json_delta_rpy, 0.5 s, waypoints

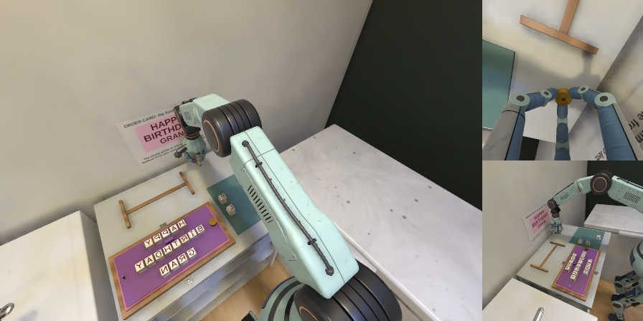R 649 -24 887, 1 -1 -100, 99 -15 1, 20, tips 0 -18 146, 16 10 146, -15 8 146. Base. Camera 37 164 1544, 56 -39 -73, -57 -82 0

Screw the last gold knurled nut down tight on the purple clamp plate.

{"arm": {"position": {"x": -65.9, "y": 91.4, "z": 11.1}, "rotation": {"roll": -0.1, "pitch": 0.9, "yaw": 50.6}, "grip": 0.03, "thumb": {"thumb_x": 0.0, "thumb_y": 14.9, "thumb_z": -7.4}, "index": {"index_x": -19.9, "index_y": -12.1, "index_z": -12.0}, "middle": {"middle_x": 21.0, "middle_y": -10.0, "middle_z": -12.0}}}
